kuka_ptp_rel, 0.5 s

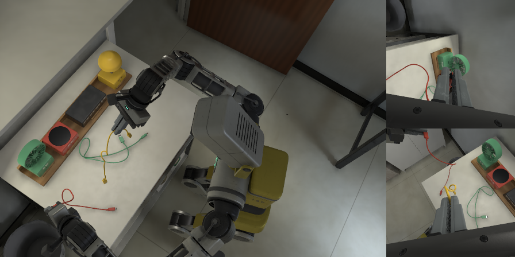R joints 107 8 -51 81 -93 101 -157, 442 53 445, 34 46 -82, 80 -60 0, 3. L joints 66 57 -30 96 72 -82 82, 566 328 313, 70 -25 -67, 52 -45 72, 7. Torso joints 330. Base. Camera 214 473 1516, 0 -42 -91, -96 -27 12

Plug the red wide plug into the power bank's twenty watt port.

R: GRIP(5.1)
L: GRIP(0.2)
